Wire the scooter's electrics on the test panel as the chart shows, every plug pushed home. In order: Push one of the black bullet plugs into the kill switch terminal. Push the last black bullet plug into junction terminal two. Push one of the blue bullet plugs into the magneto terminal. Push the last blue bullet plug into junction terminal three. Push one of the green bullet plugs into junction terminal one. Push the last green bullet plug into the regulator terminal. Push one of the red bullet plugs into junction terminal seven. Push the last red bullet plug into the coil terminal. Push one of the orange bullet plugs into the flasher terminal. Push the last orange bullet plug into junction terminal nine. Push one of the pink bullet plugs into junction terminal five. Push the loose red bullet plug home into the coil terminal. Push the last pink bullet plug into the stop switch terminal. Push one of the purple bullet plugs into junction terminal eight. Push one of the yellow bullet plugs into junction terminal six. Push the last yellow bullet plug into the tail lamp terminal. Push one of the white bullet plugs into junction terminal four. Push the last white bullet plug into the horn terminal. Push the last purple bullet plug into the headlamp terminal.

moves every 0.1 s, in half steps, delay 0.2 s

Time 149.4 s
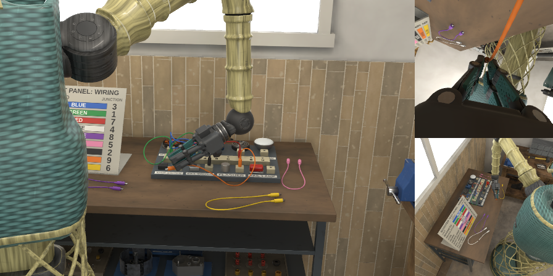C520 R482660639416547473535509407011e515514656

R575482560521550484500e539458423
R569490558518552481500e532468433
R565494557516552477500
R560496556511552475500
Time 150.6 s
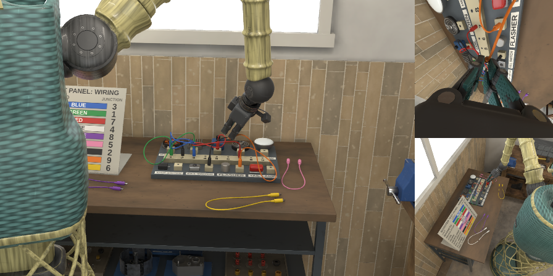C520 R524650674473578556446536424011e520487626

R547502553469546484500
R543506552468544486500
R541510547465540489500
R542516546462538492500e555536481
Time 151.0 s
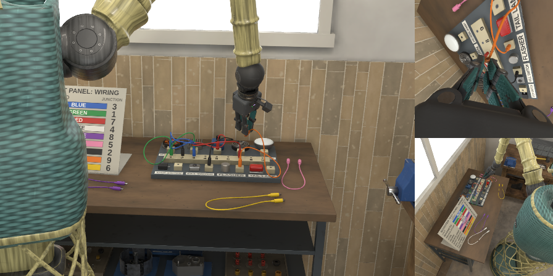C520 R536650685502590544427531440011e509483636

R545524543461538494500e555556499
R535536542457536498500e542576527
R528544542454534498500
R517546530455530501500e530602548
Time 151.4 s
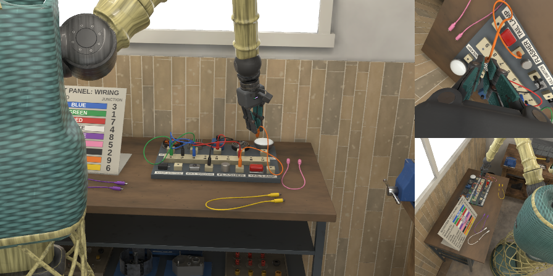C520 R545654695517598514413521456011e517491636

R509546518459524505500e545612530
R505546509465520507500e549618520
R505544504472514505500e540606515
R502542501479510503500e519582518
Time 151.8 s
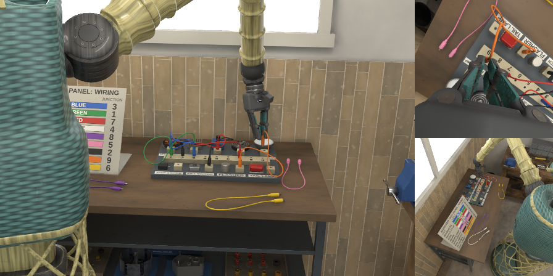C520 R550665702514596477404507472011e525512645

R499526502
hold
hold
R493494496500500500500
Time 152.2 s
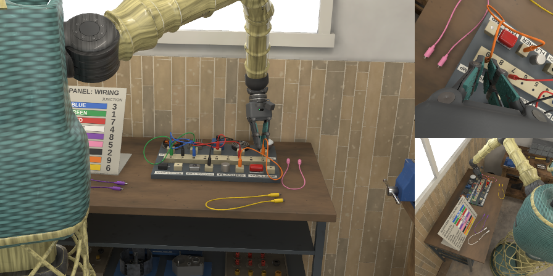C520 R552674703508591460402500479011e529528648

hold
hold
hold
hold
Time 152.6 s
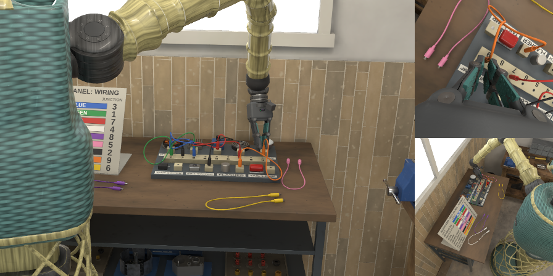C520 R552673703508592461402500479011e529527648

R494496495
R495496496
hold
hold
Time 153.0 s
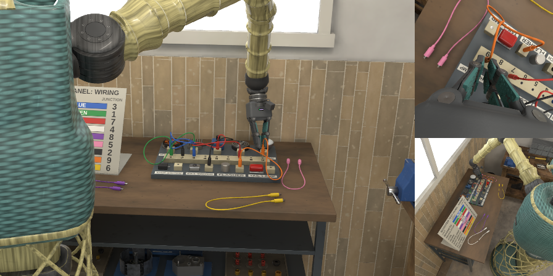C520 R551673703508592461402500479011e528526648

hold
R498502499
hold
hold
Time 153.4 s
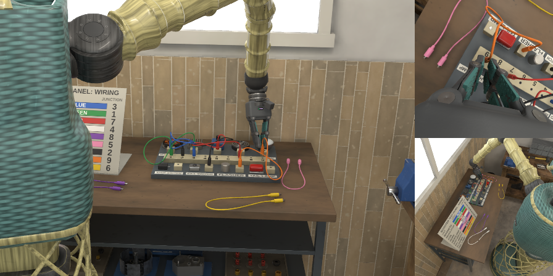C520 R551672703508592461402500479011e528526648

hold
hold
hold
hold
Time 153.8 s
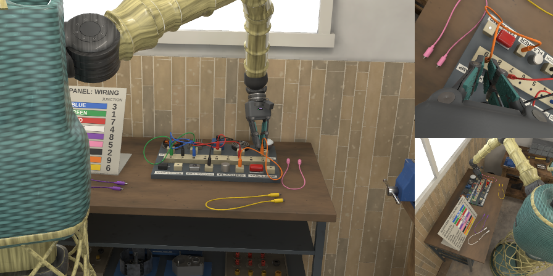C520 R551672702508592461402500479011e529527648

R504504501
R509506502
hold
R504502498
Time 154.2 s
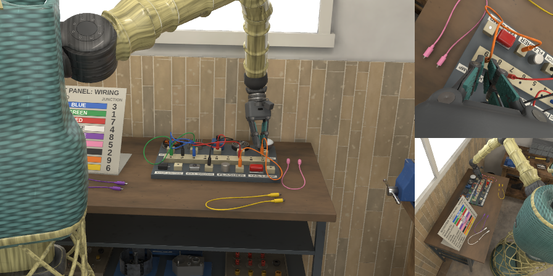C520 R551673703508592461402500479011e529529648

hold
hold
hold
R496502499
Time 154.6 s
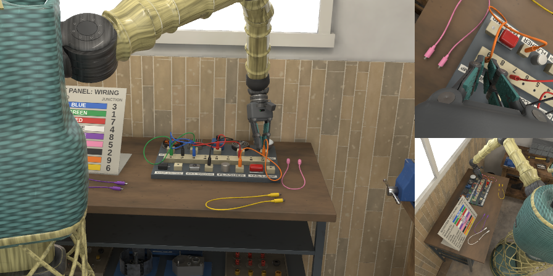C520 R553674703508592461402500479011e530530648

R494508498
R494510498
R494512498
R494518498
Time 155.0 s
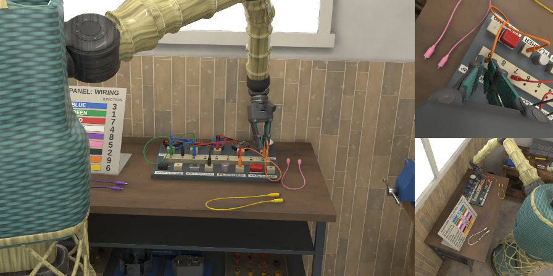C520 R553675703508591460402500479011e529529649

R497522497
R501526498
R506530499
R510532498
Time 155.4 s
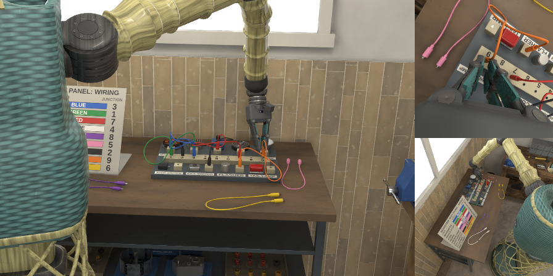C520 R551675703510591460402501479011e528531650

R509534495
hold
hold
hold
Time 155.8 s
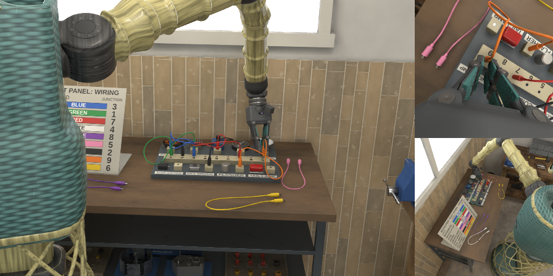C520 R553677703510591459402501479011e528533651

hold
R497514497
R497516497
hold
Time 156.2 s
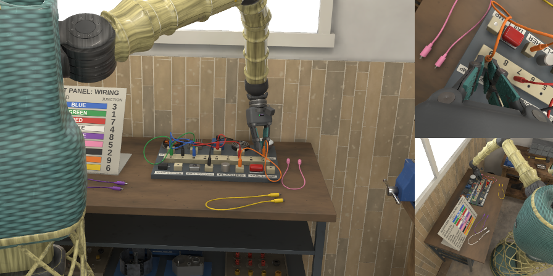C520 R552678703510591460402501479011e529534651

R498516496
hold
hold
R497504497
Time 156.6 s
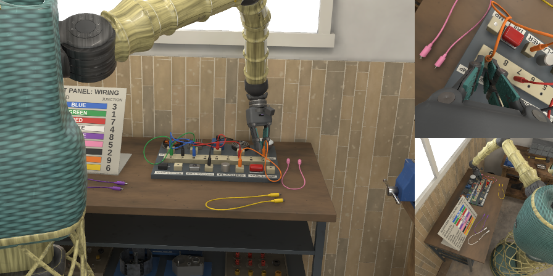C520 R552678703510591460402501479011e528534651

R497492497503504503500
R501490498502516501500
R504492498500528500500
R506496499500534500500
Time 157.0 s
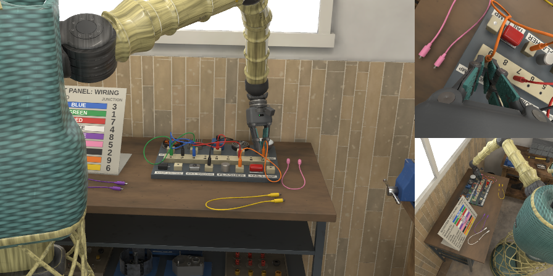C520 R552678703508592461402500480011e530533650

R504496501500532500500e507512498
R500498500500520500500
hold
hold
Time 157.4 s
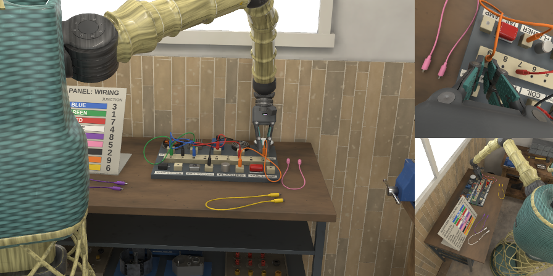C520 R554677703499592460400500503011e531535648

hold
hold
hold
R491494498
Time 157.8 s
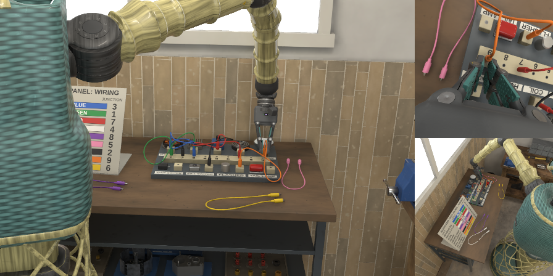C520 R555677703497592460400500506011e531533648

R488494498
R487492497
R487494497
hold
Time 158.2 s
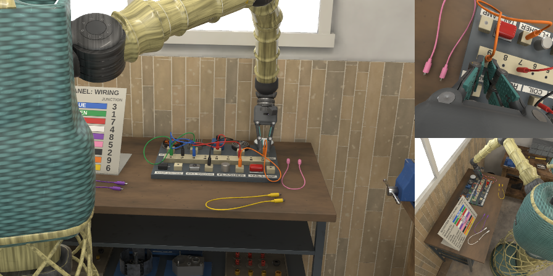C520 R554677703498592460400500506011e531532648

hold
hold
hold
hold
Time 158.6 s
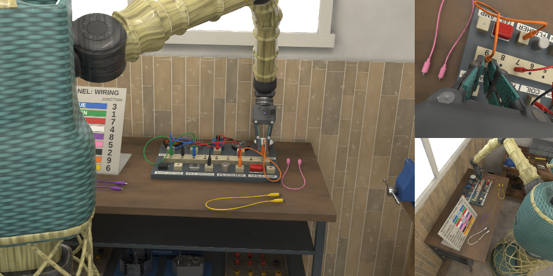C520 R553676703498592460400500506011e531530648

hold
hold
hold
hold
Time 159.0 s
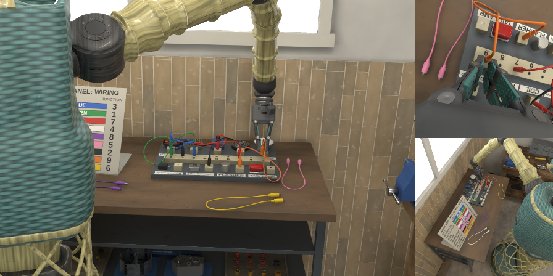C520 R553676703498592460400500506011e531531648

hold
hold
hold
hold
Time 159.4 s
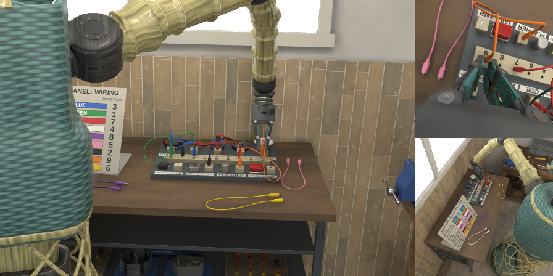C520 R553676703498592460400500506011e531531648

R503504500
R506506499
R506506499
hold
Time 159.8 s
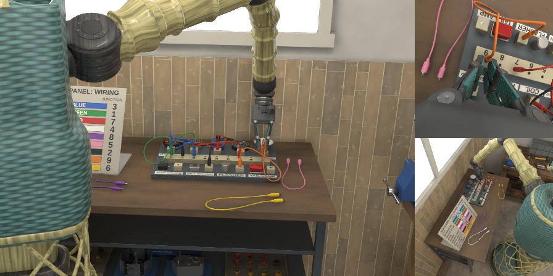C520 R553676703498592460400500506011e531532648

hold
hold
hold
hold
hold
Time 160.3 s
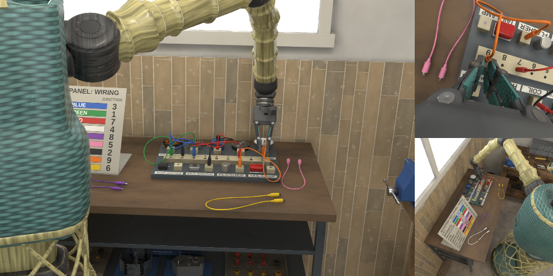C520 R554677703498592460400500506011e531534648

hold
hold
hold
hold
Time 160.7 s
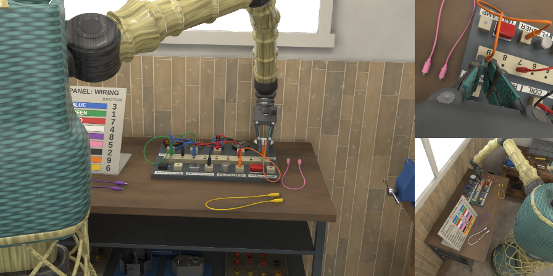C520 R554677703498592460400500506011e531534648

R494496498
R491494498
hold
hold
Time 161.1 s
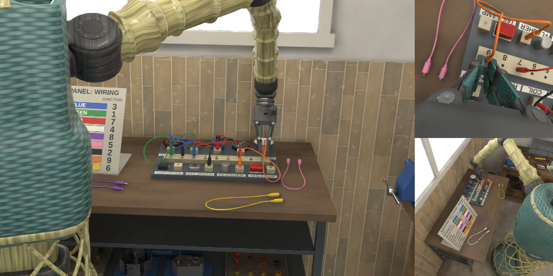C520 R554677703498592460400500506011e531533648

hold
hold
hold
hold
hold
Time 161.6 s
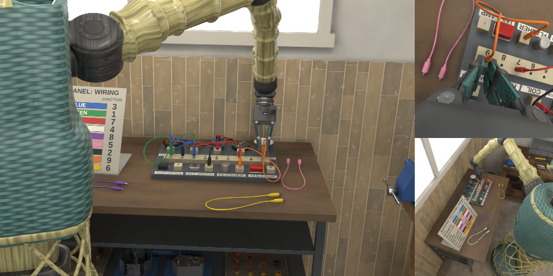C520 R554677703498592460400500506011e531532648

hold
R497502497
R497506497
R497506497
R498506499
R498506499
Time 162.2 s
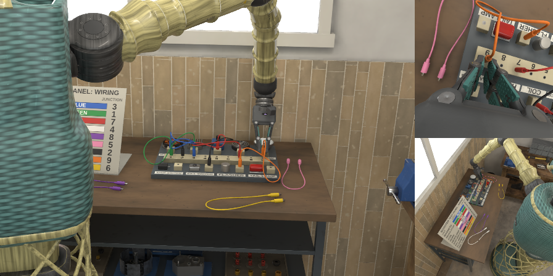C520 R553677703498592460400500506011e531532648

R498506499
R497506497
R498508499
R498508499
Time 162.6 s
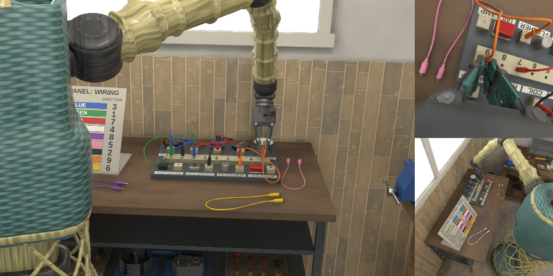C520 R553678703498592460400500506011e531533648

R498508499
R498508499
hold
hold
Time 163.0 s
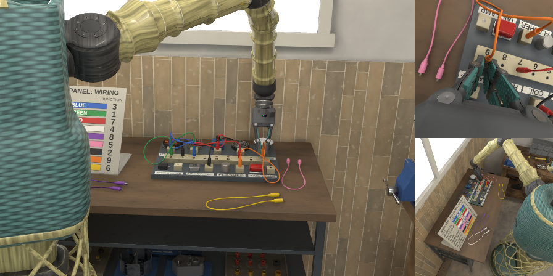C520 R553679703498591460400501505011e531535649

R500512497
R500516497
R500518497
R500520497
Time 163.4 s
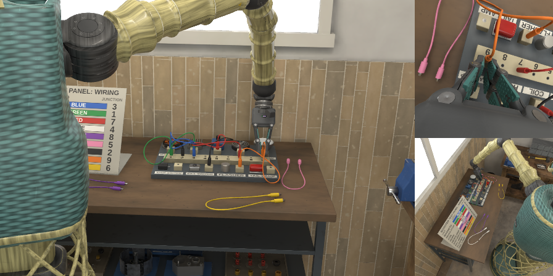C520 R553679703499591459400501505011e531536649

R500522497
R500522497
R500520497
R498514496
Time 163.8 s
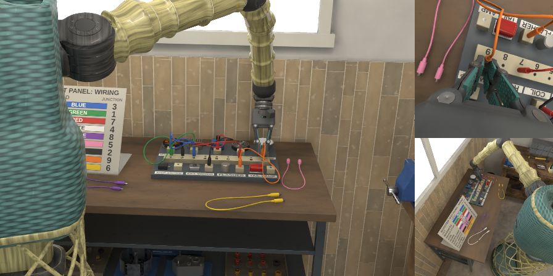C520 R553680703498591459400501505011e531538650

hold
hold
R498508496
R498502496504500501515
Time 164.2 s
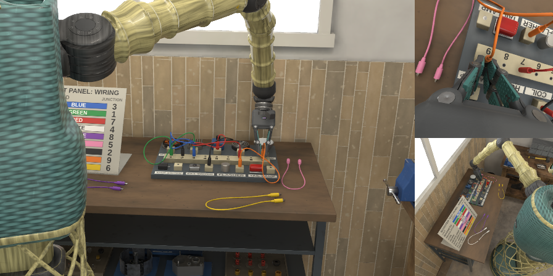C520 R553681703498591459400501505010e531539650

hold
hold
hold
hold
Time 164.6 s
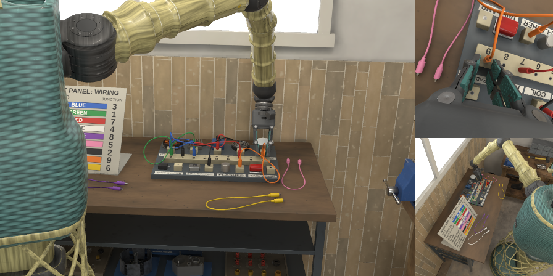C520 R553681703498592460400500505025e531538649

hold
R499480502500500500506
R500458503e499472492
R497438503e499458486
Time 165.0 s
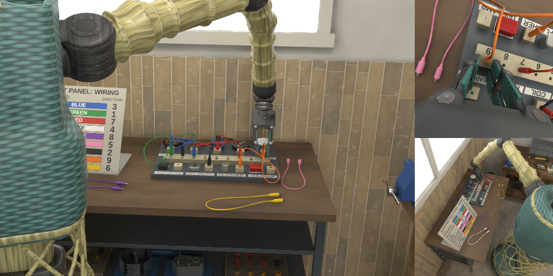C520 R553680703498592460400500505025e532538649

R494430501501502498500e505454475
R494432501510502498500e515452460
R494444498520504498500e521450447
R493450496525506498500
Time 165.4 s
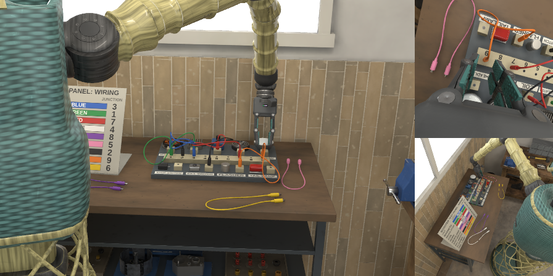C520 R554668704498592462400500506032e532529645

R491450498527506496500
R491450498525506498500
R491450498525506498500
R491452498527504496500
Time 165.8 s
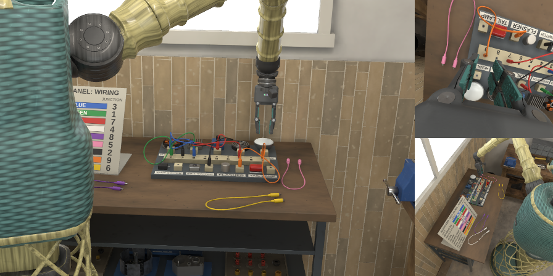C520 R554657704499598481400501510032e535515632

R493454499525504498500
R493470499514504499500
hold
hold
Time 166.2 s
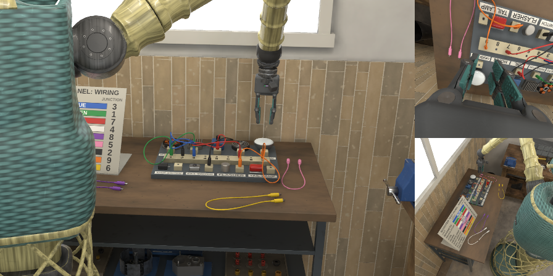C520 R554648703500600500401500514032e536503619

hold
hold
hold
R503504500
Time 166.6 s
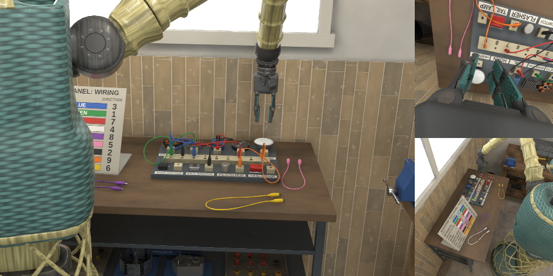C520 R553647703500600500401500514032e536502618

R504508501
hold
R503504500
hold
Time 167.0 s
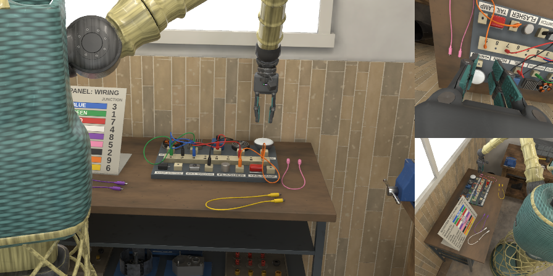C520 R553648703500600499401500514032e537504618

hold
hold
R498502506500498500500 B499500499
R494500510 B498500497
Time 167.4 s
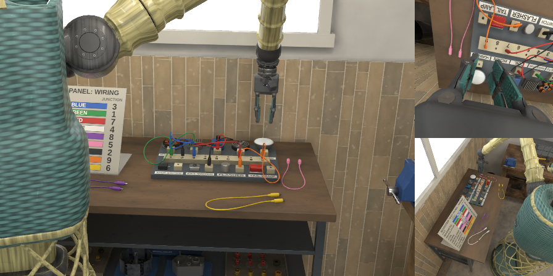C520 R553648703500600499401500514032e538505618

R493498512 B497500495
R489498517e496506515 B495500492
R486500523501498498500 B494500490
R480500530501496498500 B493500489
